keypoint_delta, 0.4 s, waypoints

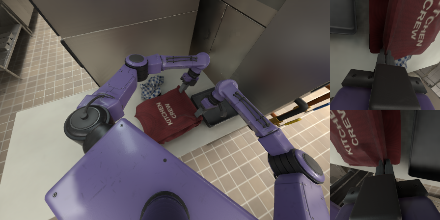R 193 579 280, -38 91 -18, 82 42 38, 7. L 110 580 457, -38 91 -18, -82 -42 -38, 6. Base. Head 36 62. Camera 676, 0 88 47, 100 0 0

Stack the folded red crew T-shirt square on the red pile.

R505507502500499501492496497 L505507501501500502493496499 B500500500 E499500
